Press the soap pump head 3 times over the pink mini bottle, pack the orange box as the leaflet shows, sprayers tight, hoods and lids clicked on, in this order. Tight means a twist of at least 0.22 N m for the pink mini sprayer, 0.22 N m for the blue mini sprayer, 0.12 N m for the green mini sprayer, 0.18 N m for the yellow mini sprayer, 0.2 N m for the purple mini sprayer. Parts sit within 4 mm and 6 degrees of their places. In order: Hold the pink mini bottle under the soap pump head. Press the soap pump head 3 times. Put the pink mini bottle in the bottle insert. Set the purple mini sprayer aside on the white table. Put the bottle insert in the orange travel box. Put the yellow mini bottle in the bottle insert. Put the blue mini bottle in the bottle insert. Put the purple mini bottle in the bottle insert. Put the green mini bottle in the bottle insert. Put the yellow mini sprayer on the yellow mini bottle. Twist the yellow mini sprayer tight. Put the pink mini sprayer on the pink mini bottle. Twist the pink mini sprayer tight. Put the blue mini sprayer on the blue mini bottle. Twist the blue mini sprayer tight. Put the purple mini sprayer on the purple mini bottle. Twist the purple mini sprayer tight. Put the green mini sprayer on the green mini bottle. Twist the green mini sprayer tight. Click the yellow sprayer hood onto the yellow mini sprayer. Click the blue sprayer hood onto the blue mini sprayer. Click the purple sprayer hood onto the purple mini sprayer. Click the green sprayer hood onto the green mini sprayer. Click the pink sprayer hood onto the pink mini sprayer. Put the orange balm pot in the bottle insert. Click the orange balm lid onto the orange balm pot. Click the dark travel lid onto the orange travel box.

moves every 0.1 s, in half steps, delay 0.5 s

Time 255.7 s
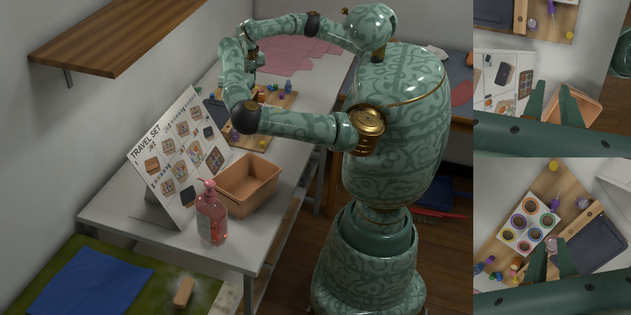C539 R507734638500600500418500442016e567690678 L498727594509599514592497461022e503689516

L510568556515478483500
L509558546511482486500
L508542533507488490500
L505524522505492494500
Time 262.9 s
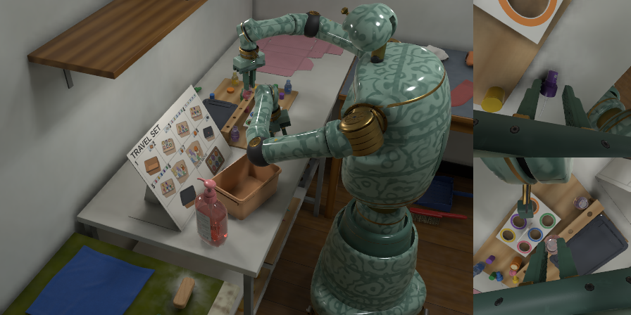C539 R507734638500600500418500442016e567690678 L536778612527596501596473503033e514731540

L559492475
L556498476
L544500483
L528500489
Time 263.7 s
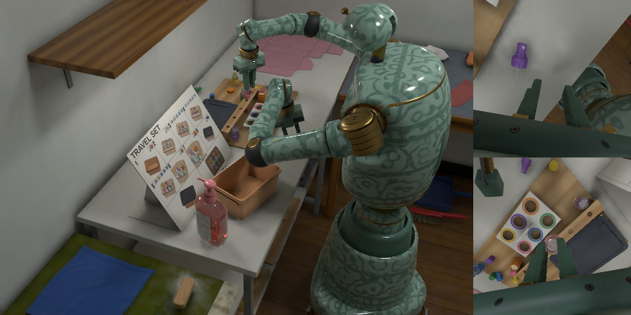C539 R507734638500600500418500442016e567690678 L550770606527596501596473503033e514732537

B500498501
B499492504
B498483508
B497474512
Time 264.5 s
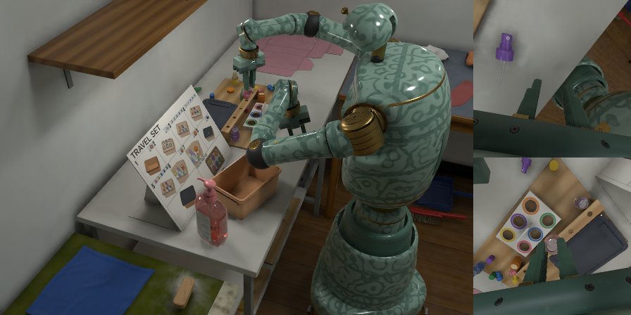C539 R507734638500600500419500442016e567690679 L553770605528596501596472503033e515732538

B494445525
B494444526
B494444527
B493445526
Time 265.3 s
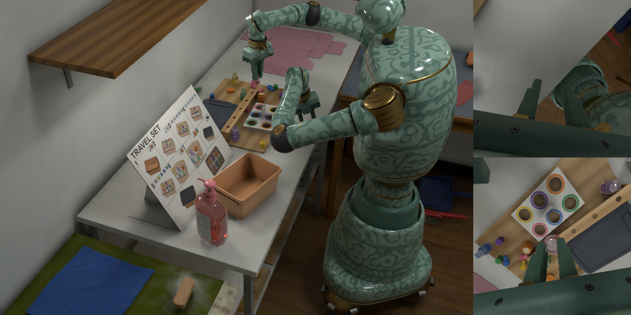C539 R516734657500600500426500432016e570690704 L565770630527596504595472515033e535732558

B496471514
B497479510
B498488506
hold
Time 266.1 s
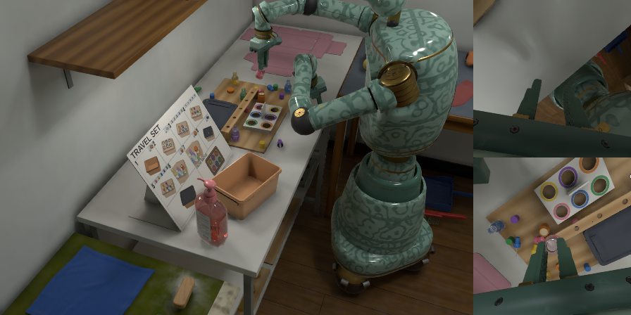C539 R521734676500600500435500424016e569690729 L573770655526596507593473526033e553732580

R518500518500498500500 L477490498500508504500
R528500534500496500500 L457484497501512507500
R541500549500496500500 L441478498502518510500
R553500561500496500500 L424472496503524512500
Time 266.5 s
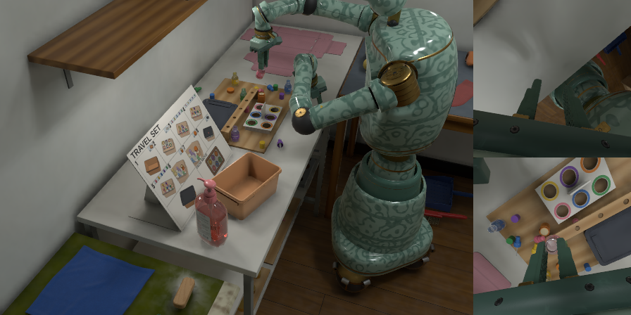C539 R521734676500600500435500424016e569690730 L574770656526596508592472526033e553732581

R558502568501494498500 L415466496502528514500
R561502572501492498500 L410466494500530513500
R562502574501494498500e563512566 L410466494500530513497
R562502573501494498500 L409466496500528513500
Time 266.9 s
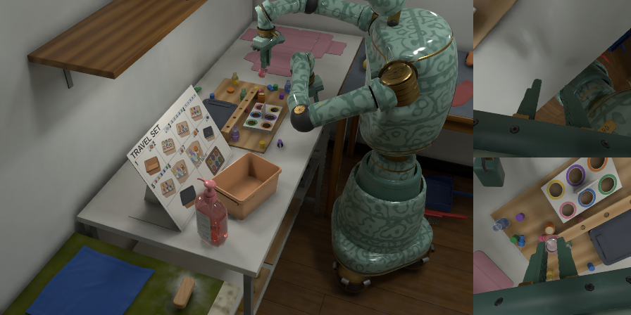C539 R526734682500600500437500423016e574690738 L566767655523597506595476519033e550726580

R561502572501494498500 L411466496499528515500
R555502565501494498500 L416474495499528515500
R547502554501494498500 L427484495498526513496
R534502539 L444498495499520511500
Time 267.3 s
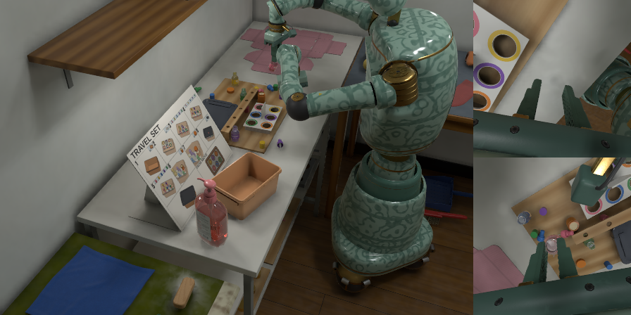C539 R537735695499600500440500420016e583691750 L550761655516599504599484501033e547716580

R522500524500498500500 L463510498500516509500
R510498512 L483516498499510506500
L496514500
L500508500499502502500
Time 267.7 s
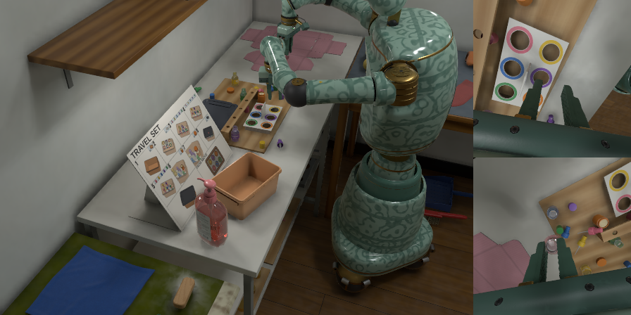C539 R550735710500600500443500418016e599693762 L530755654506600501598494479030e545705582

L500504500500500500497
L503500499500500500500
hold
hold
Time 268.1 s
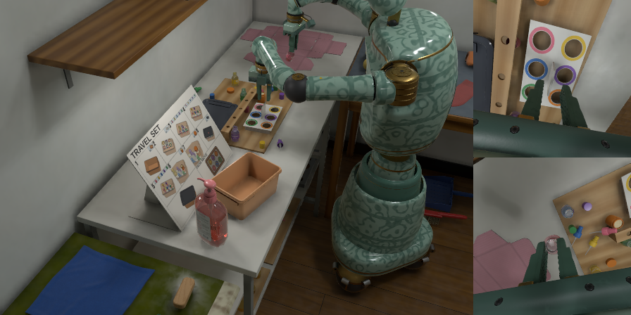C539 R555736716500600500445500416016e606694766 L522756653501600500595500467026e546703584

hold
L500504500
L499510497
L500520496
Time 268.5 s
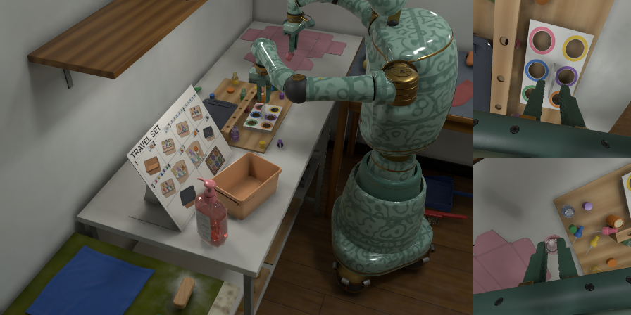C539 R555736716500600500445500416016e606694766 L522757653500600500594500467023e546704585

L500526496
L499532497
L500532500
L500528500
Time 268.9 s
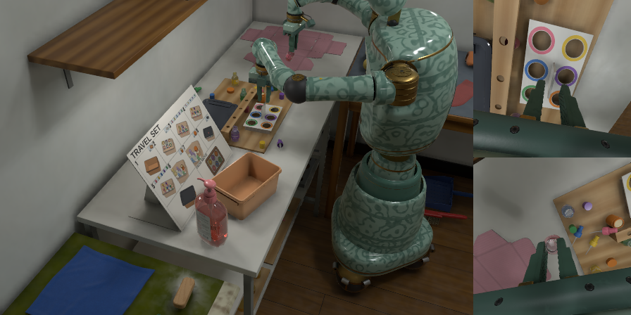C539 R555736716500600500445500416016e606694766 L521757653500600500594500467023e546704585

L501520498502498501500
L503512499
L503506499500500500500
hold
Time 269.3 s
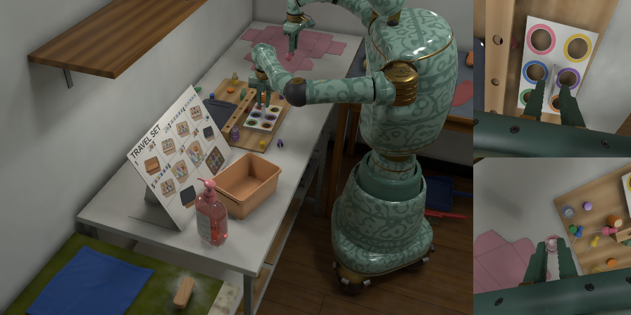C539 R555736716500600500445500416016e606694766 L521763652500600500594500467023e546707584

L500500500
L500500500500500500478
hold
hold
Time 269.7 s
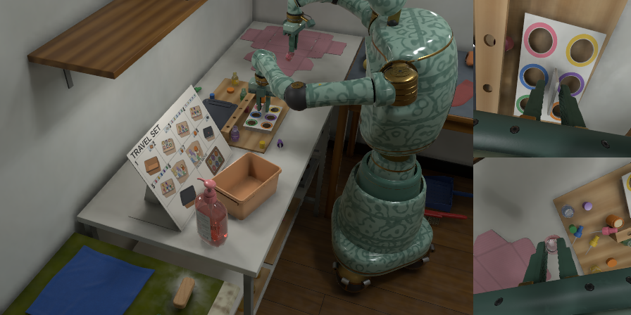C539 R555736716500600500445500416016e606694766 L521768652500600500595500468023e546710584

hold
hold
hold
L503488499
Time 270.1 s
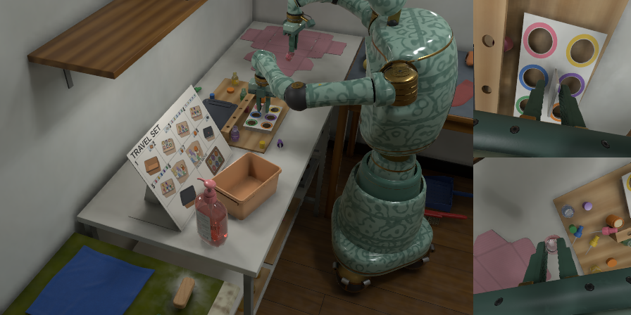C539 R555736716500600500445500416016e606694766 L521769652500600500594500467017e546711584

L503476499
L500456500500506500500
L500438500500514500500
L499426497500528500500
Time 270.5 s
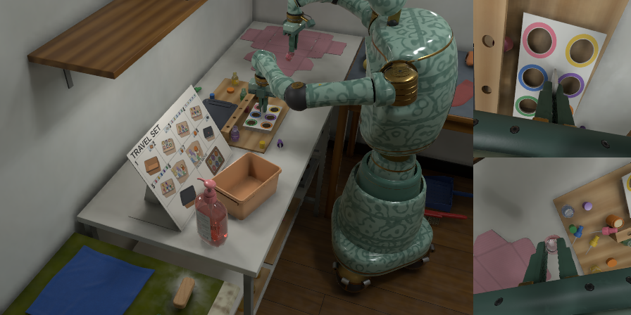C539 R555736716500600500445500416016e606694766 L521768652500600500594500467003e546711584

L499422493500546500500
L494430479500564500500
L486446464500578500500
L480466446501584498500
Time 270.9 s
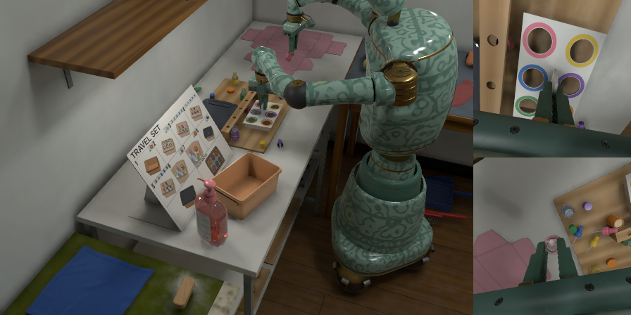C539 R555736716500600500445500416016e606694766 L521762652500600500593500464003e546705584

L475480432501586498500e501482443
L471490422501586498500
L469494418500586500500
L471494419500586500500
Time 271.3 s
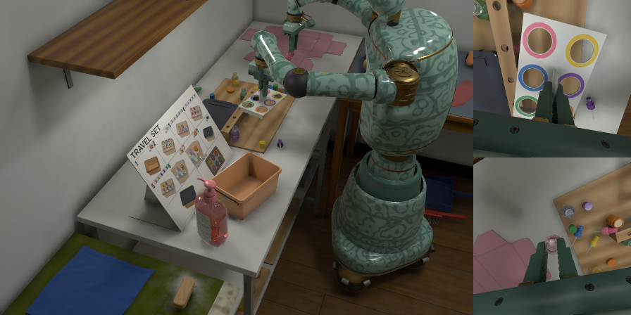C539 R555736716500600500445500416016e606694766 L520746649500600500572500431003e545693580

L471494417500588500500
L471494417500586500500
L470494416500586500500
L469494418501586498500
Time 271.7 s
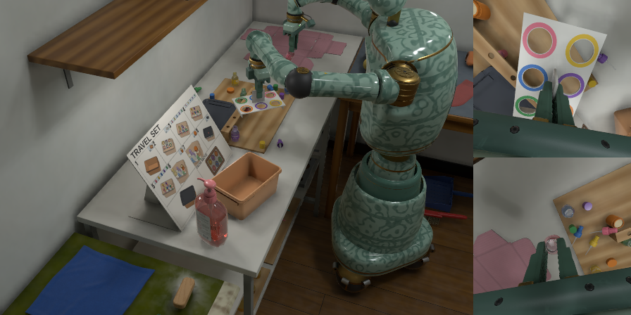C539 R555736716500600500445500416016e606694766 L515743636500600501523501403003e545690570

L471494419501586498500
L471494419500586500500
L469494418500586500500
L469494418500588500500
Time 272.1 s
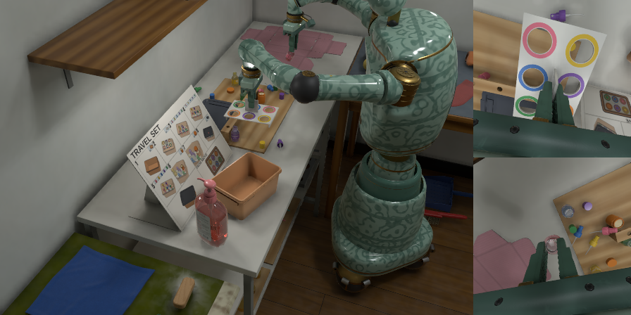C539 R555736716500600500445500416016e606694766 L507742616500600500451500413003e549686554

L471496419500588500500
L471494419500586500500
L471494419501584498500
L473494427500578500500
